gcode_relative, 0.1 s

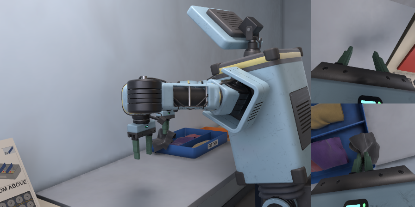R 616 -190 118, -1 8 -100, 3 100 8, 9. L 338 341 174, 0 0 -100, 1 100 0, 60. Base. Camera -451 1272 534, 60 -78 -14, -79 -60 -5

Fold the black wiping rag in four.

T1 G91 G1 X-0.1 Y-7.5 Z-6.8 A1.2 B0.0 C0.0 S4.6
